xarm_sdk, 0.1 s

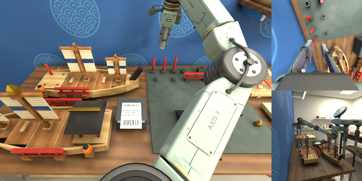R 822 -127 208, 10 5 -99, -97 24 -9, 28. Base. Head 0 46. Camera 237 0 490, 70 0 -72, 0 -100 0
arm.set_servo_cartesian([821.6, -126.5, 207.8, -174.9, 3.9, -103.4])
arm.set_gripper_position(200)
base.move(0.0, 0.0, 0.0)
head.move(0.1, 45.9)

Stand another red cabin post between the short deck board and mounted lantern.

arm.set_servo_cartesian([839.7, -177.5, 184.8, -177.4, 2.1, -111.5])
